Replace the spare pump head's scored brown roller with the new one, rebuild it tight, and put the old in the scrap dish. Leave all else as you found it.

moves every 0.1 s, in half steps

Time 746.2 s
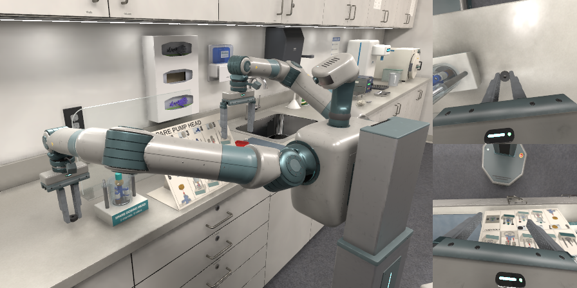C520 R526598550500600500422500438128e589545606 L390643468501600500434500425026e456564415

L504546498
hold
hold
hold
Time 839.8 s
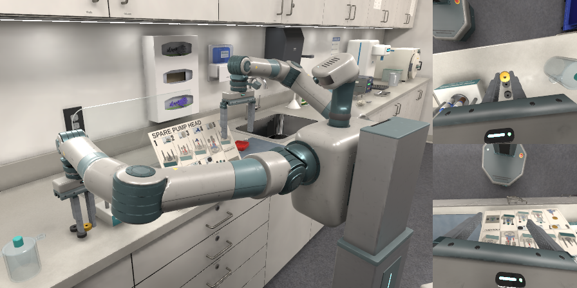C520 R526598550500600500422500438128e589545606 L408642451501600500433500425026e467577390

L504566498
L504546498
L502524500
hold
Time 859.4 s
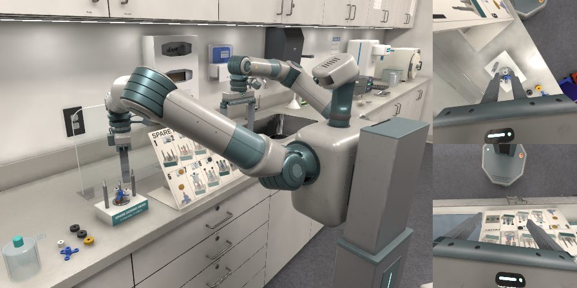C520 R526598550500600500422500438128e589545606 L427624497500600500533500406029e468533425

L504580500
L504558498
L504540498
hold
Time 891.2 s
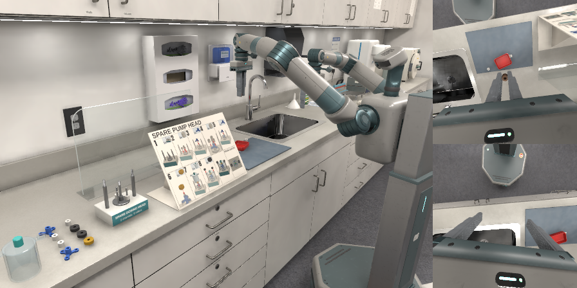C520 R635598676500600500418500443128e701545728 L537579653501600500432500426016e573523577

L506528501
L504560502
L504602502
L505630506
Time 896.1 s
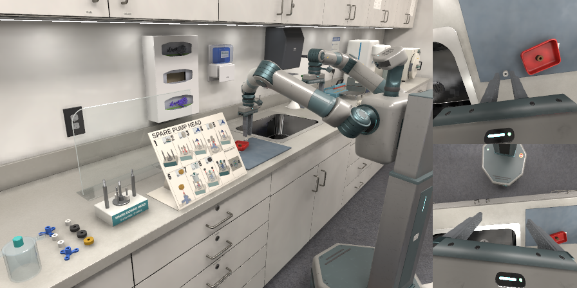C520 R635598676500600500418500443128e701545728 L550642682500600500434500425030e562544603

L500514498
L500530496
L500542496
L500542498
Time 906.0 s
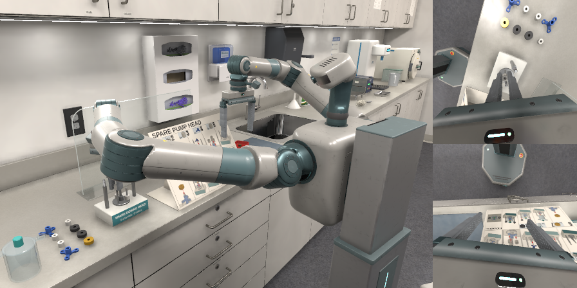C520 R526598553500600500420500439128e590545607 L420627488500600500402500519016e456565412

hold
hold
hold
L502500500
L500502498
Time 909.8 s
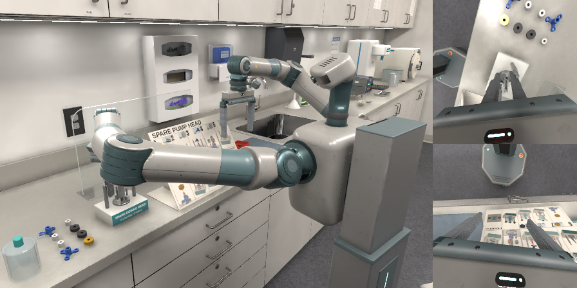C520 R526598553500600500420500439128e590545607 L420631488500600500402500519027e456567411

L504376500e507452518
L502372500
L498374498
L486384491500496500500
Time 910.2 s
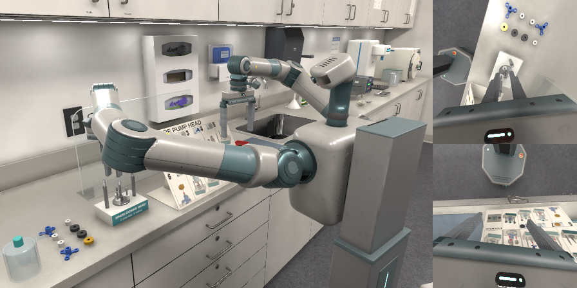C520 R526598553500600500420500439128e590545607 L420614488500600500402500519027e457559413

L457430474500476500500
L422486456500452500500
L395542441498436500500
L379574434498428502500
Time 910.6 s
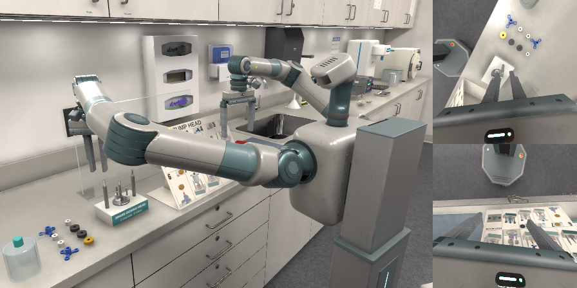C520 R526598553500600500420500439128e590545607 L408609482501600500400501495027e458556415

L375588430498428502500
L373592430498426502500
L373594428498428502500
L375594430498428504500
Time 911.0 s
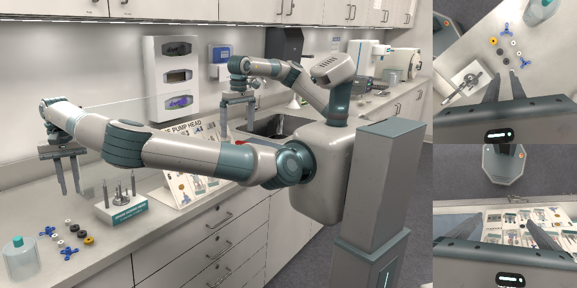C520 R526598553500600500420500439128e590545607 L390622473502600500408502462027e455560418

L387598437498436504500
L407598446500446504500
L438592463500464504500
L465576478500480504500
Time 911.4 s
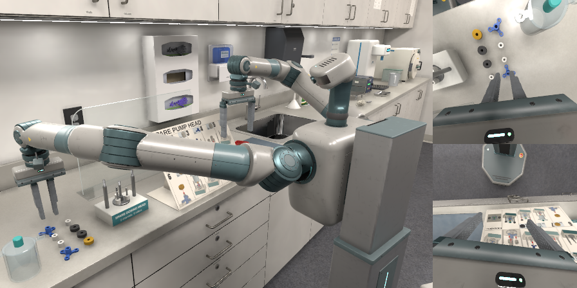C520 R526598553500600500420500439128e590545607 L373639463502600500425501434027e450565427

L486550491
L496526496
hold
hold
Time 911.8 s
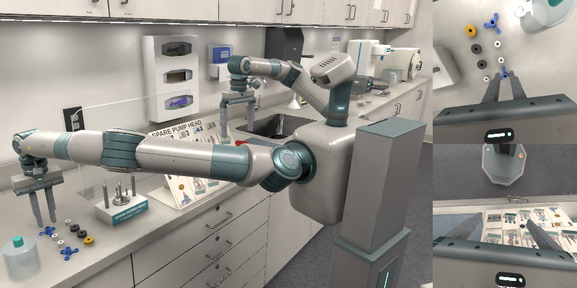C520 R526598553500600500420500439128e590545607 L372644463501600500426500433027e449568427

hold
hold
L504512500500498502500
L506524500
L506534500
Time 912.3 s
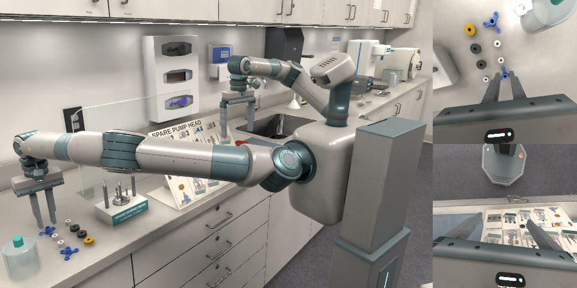C520 R526598553500600500420500439128e590545607 L372645463500600500426500432027e449569427

L506532498
L504524498
L504516500
L504508500
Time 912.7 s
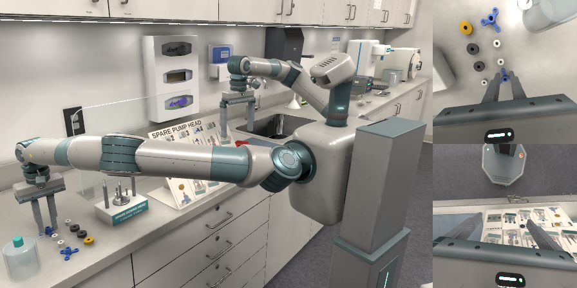C520 R526598553500600500420500439128e590545607 L372650463500600500427500432027e449570427

L504502500500500500483
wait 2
L504496500500500500495
L504496500500500500494
hold
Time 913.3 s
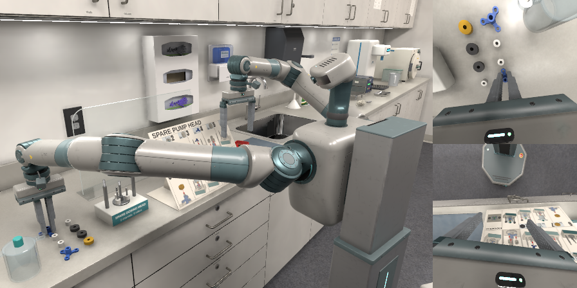C520 R526598553500600500420500439128e590545607 L372651463500600500427500432014e449571427

hold
hold
hold
hold
L506496498
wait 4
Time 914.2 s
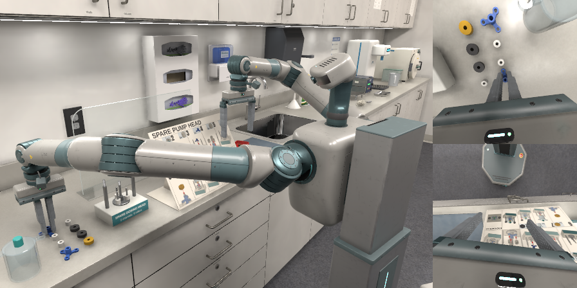C520 R526598553500600500420500439128e590545607 L372651463500600500427500432014e449571426

L504464500
L504432500
L508398502
L514382505498502500500
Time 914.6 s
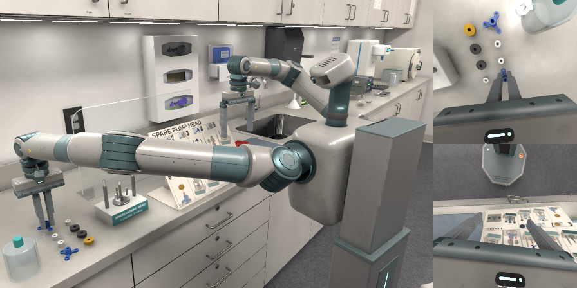C520 R526598553500600500420500439128e590545607 L372644463500600500427500432014e450568426

L537380518498516500500
L560384533498536500500
L591394552500556500500e524468461
L615402565500572500500e522476457
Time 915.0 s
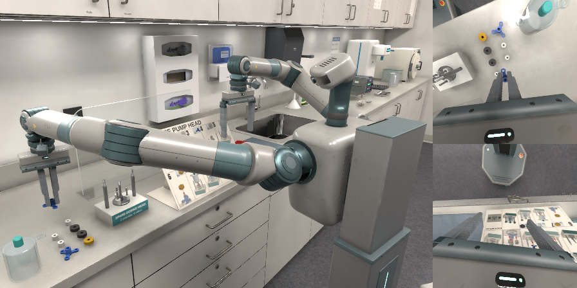C520 R526598553500600500420500439128e590545607 L379626467499600499418499443014e453561423

L630408574500580498500
L636410578500584498500
L638410580500584498500
L638414580500584498500
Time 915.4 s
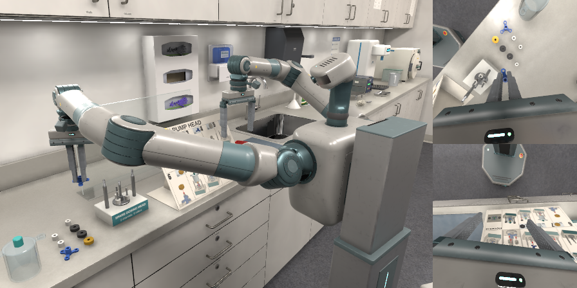C520 R526598553500600500420500439128e590545607 L399612479498600500401498483014e456557417

L636428578500584498500
L626454572500580496500
L595508554500558496500
L560558533500534496500
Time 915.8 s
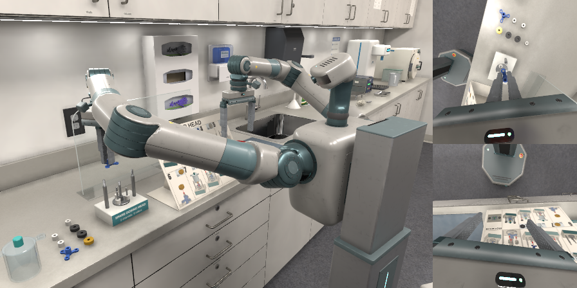C520 R526598553500600500420500439128e590545607 L416603489498600500402498522014e458552417

L531586515
L512584505
L506556502
hold
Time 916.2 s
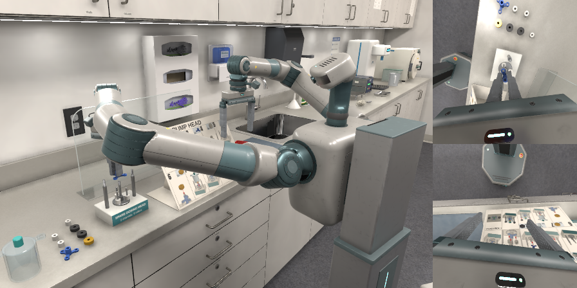C520 R526598552500600500420500439128e590545607 L421616492500600500405500531014e457557416

hold
hold
hold
hold
hold
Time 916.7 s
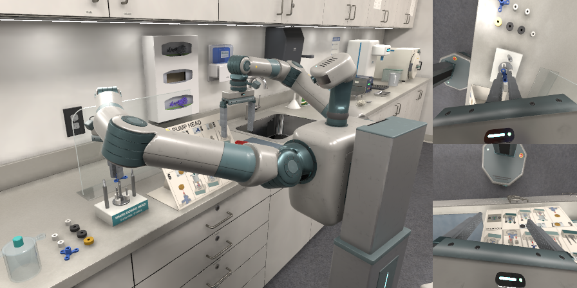C520 R526598553500600500420500439128e590545607 L421617492500600500405500531014e457558415

hold
L504498500
L504502500
L502506500
L502510500
L502512500e494514502
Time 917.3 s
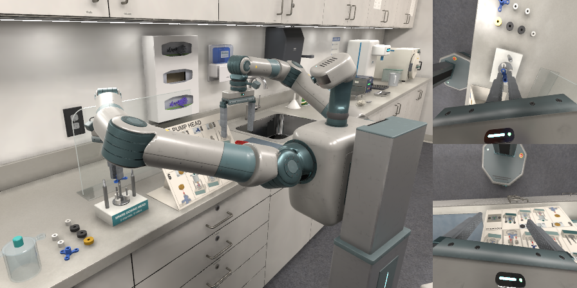C520 R526598553500600500420500439128e590545607 L421618492500600500405500531014e456558416

L502514500e494516500
L504514498e496512500
L504514498e498508500
L504512498
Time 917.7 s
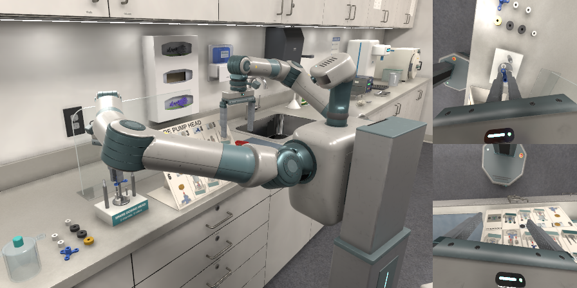C520 R526598553500600500420500439128e590545607 L421621492500600500405500531014e456560415

L504512500
L502512500
L502514500
L502514500
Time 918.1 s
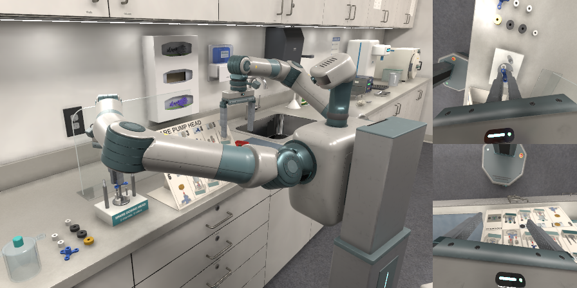C520 R526598553500600500420500439128e590545607 L421623492500600500405500531014e456561415

L504514500
L504512500
L504512500
L504512500
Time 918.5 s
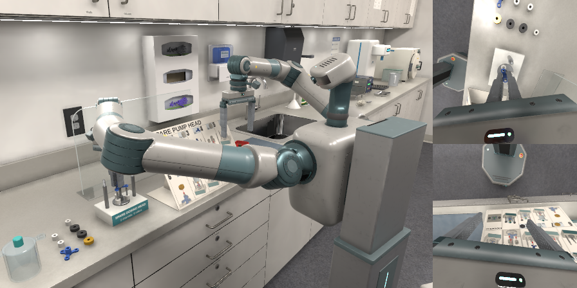C520 R526598553500600500420500439128e590545607 L421625492500600500405500531014e456562415

L504514498
L504514498
L504514498
L502514500
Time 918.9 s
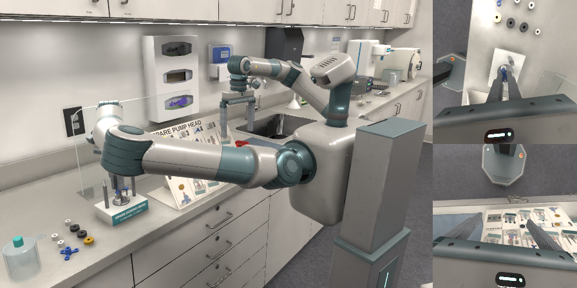C520 R526598553500600500420500439128e590545607 L421628492500600500405500531014e455563414

L502514500
L502512500
L504512500
L504512500
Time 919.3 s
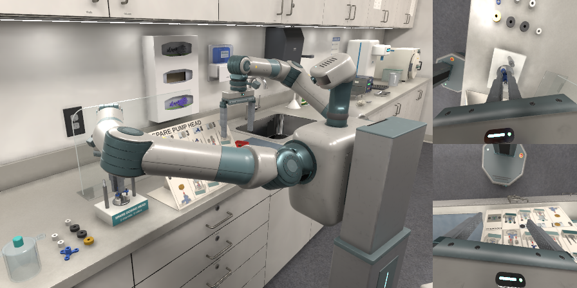C520 R526598553500600500420500439128e590545607 L421631492500600500405500531014e455564415

L504514498
L502514498
L502514498
L502510500
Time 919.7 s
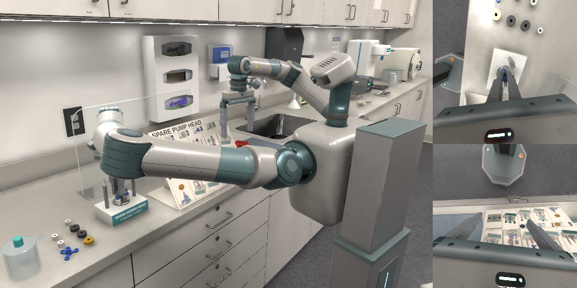C520 R526598553500600500420500439128e590545607 L421633492500600500405500531014e455565414

hold
L504502500
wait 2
L502498500
hold
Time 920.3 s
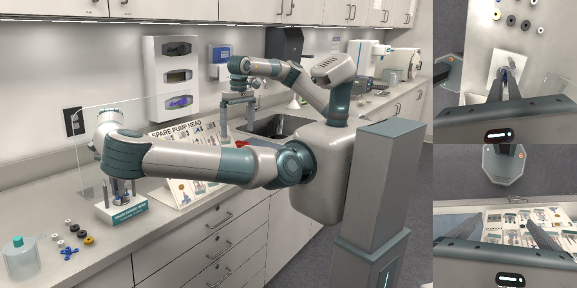C520 R526598553500600500420500439128e590545607 L421634492500600500405500531014e455565414

hold
hold
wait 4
L504498500500500500511
hold
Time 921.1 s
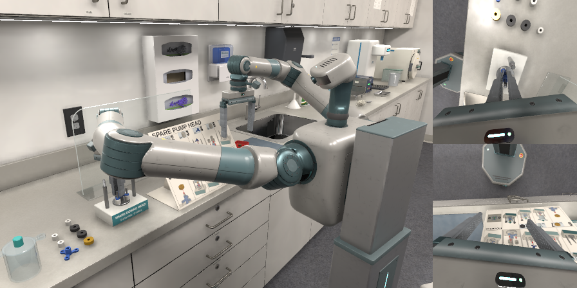C520 R526598553500600500420500439128e590545607 L421634492500600500405500531014e455565414

hold
L504478500
L504452498
L504420500
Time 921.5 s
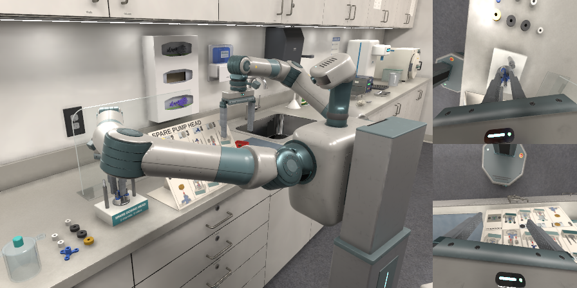C520 R526598553500600500420500439128e590545607 L421632492500600500405500531025e455564414

L504396498
L504382500
L504376500500500500504
L494386492500494500500
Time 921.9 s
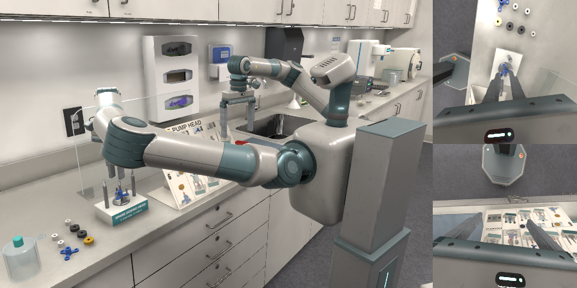C520 R526598553500600500420500439128e590545607 L421615492500600500405500531028e457557416

L479398479500482500500
L456442458500462500500e504488502
L431496435500442500500e497518488
L410548418500426500500e491544478
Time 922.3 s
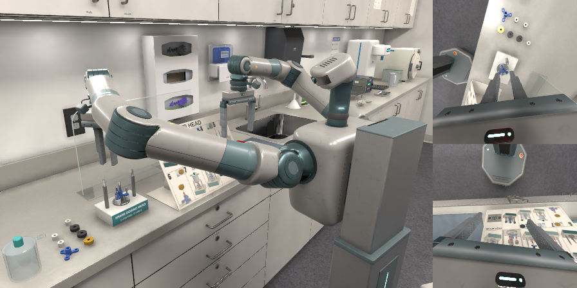C520 R526598553500600500420500439128e590545607 L415604488500600501401500516029e458554416

L398576407498416502500e489552478
L395586405498412502500
L395588405498412502500
L395590405498412502500
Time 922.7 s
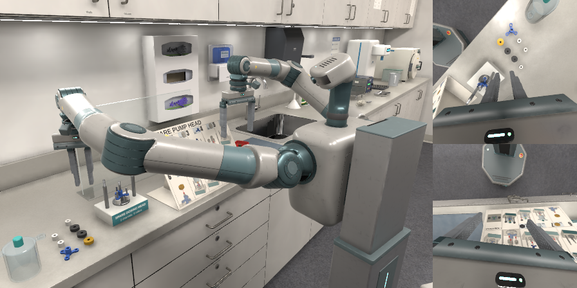C520 R526598552500600500420500439128e590545607 L399617473500600501404501470029e457562412

L395592405498412502500
L406596414498420502500
L425600429498436502500
L450596452498458504500
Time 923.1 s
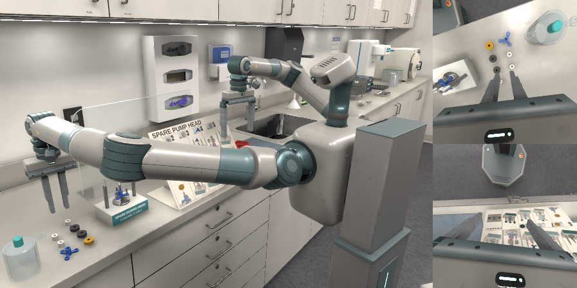C520 R526598553500600500420500439128e590545607 L383632460501600500426501433029e455567414

L473584471498476504500
L489560486
L498534496
hold
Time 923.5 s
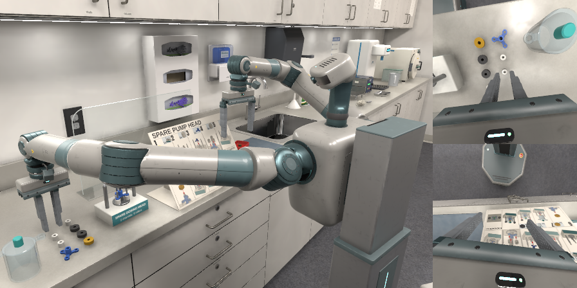C520 R526598553500600500420500439128e590545607 L379643456500600500434500425029e453571414

hold
hold
hold
L504514498
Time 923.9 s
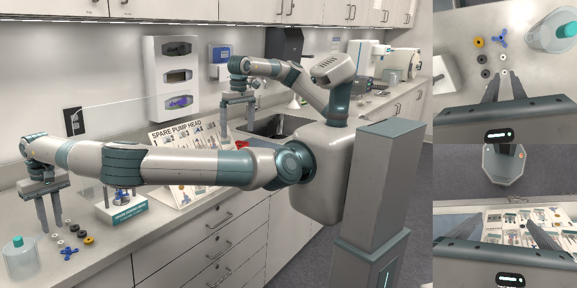C520 R526598553500600500420500439128e590545607 L379644456500600499434499425029e453571414

L506530498502500500500
L506540498
L504538500
L504530500
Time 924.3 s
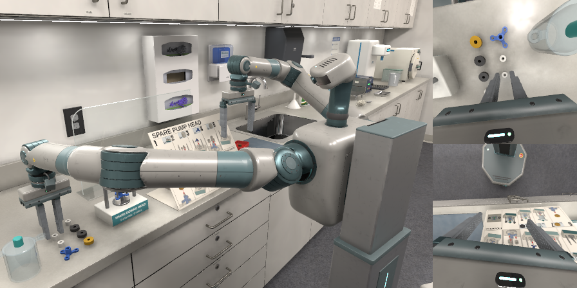C520 R526598553500600500420500439128e590545607 L379650456500600500434500425029e453573413

L504522500
hold
L504504500500500500482
hold
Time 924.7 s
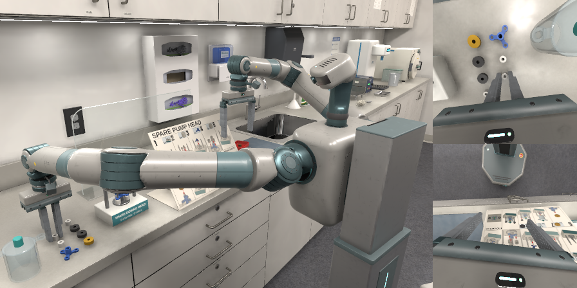C520 R526598553500600500420500439128e590545607 L380653456500600500434500425020e453574413

hold
hold
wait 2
L504466498500500500490
L504434500
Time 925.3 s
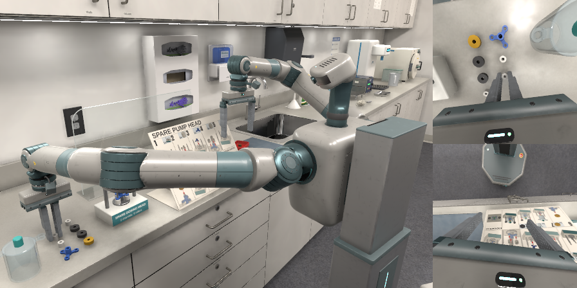C520 R526598553500600500420500439128e590545607 L379651456500600500434500425017e453574414

L506400502
L510382506
L525380521
L542384540
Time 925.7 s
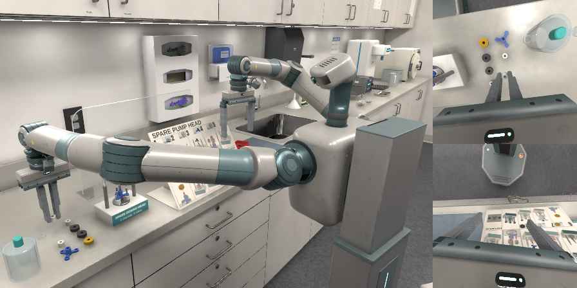C520 R526598553500600500420500439128e590545607 L381634458500600501434500425017e454568414

L565394567
L584400590e509458512
L599406603e509452518
L605410611
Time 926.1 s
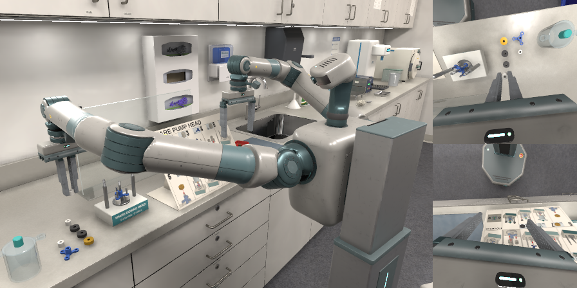C520 R526598553500600500420500439128e590545607 L391620470499600500434499425017e456561414

L607412613
L607414613
L605424611502498498500
L601444605
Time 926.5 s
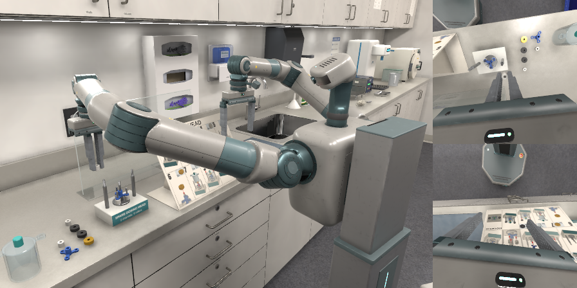C520 R526598553500600500420500439128e590545607 L409606489499600500434499425017e458551420

L578498582
L553554554
L527598527
L512616509
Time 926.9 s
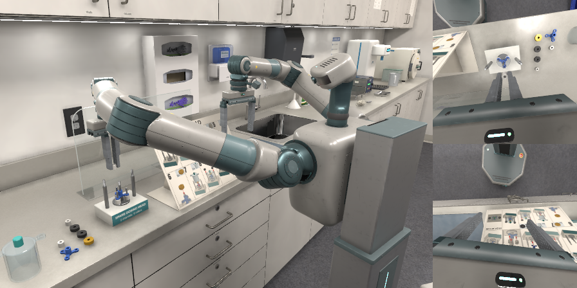C520 R526598553500600500420500439128e590545607 L417613498500600500434500425017e458548423

L506606502e480548495
L504586500e484542495
L504552502
hold
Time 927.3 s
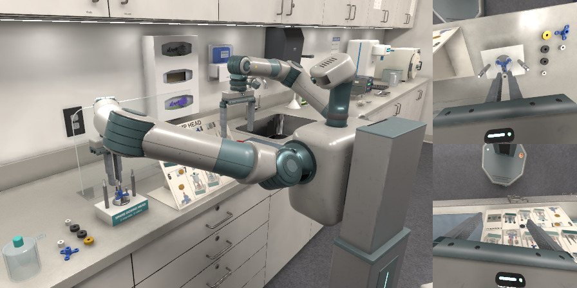C520 R526598553500600500420500439128e590545607 L417626498500600500434500425017e455555422

L504508500
hold
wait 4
L502498500
L502500500498500500500
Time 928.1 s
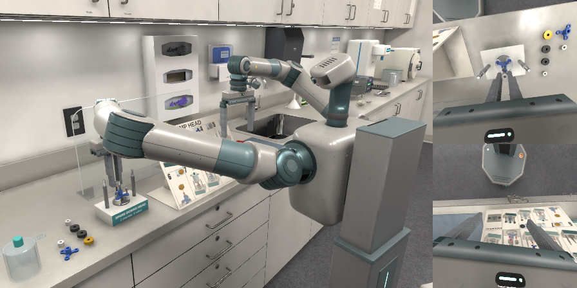C520 R526598553500600500420500439128e590545607 L417628498500600500434500425017e455555422

L502504500
L502508500
L502510500
L504510500
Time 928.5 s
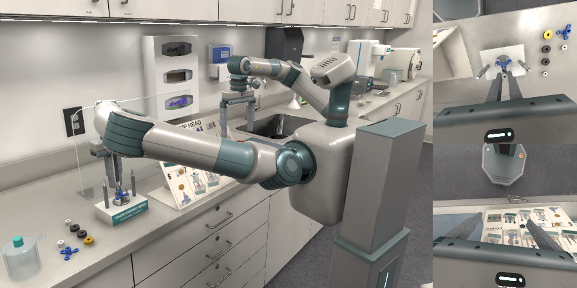C520 R526598553500600500420500439128e590545607 L417629498500600499434500425017e455555423

L504512500
L504512500
L502512500
L502510500
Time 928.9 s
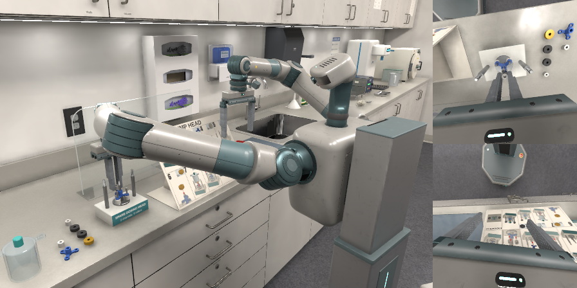C520 R526598553500600500420500439128e590545607 L417631498500600500434500425017e455556423

L502510500
L502512500
L502512500
L502512500
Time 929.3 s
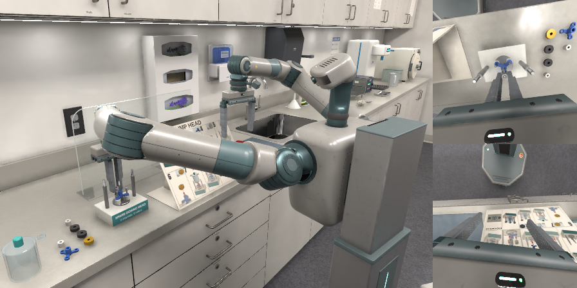C520 R526598553500600500420500439128e590545607 L417633498500600499434500425017e454557423

L502510500
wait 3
L502498500
hold
hold
